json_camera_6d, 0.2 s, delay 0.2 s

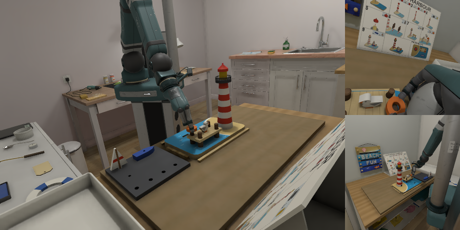R 60 36 696, 38 85 36, 8 36 -93, 18, tips 15 23 125, 15 68 125, 7 44 65. Base. Camera 1239, -12 -93 -34
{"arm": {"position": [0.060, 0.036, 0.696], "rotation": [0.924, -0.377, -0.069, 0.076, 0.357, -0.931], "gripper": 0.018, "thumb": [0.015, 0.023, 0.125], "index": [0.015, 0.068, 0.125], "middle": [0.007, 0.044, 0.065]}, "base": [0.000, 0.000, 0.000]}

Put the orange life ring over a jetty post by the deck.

{"arm": {"position": [0.060, 0.048, 0.701], "rotation": [0.924, -0.377, -0.066, 0.078, 0.355, -0.932], "gripper": 0.003, "thumb": [0.016, 0.031, 0.123], "index": [0.016, 0.061, 0.124], "middle": [0.007, 0.044, 0.066]}, "base": [0.000, 0.000, 0.000]}
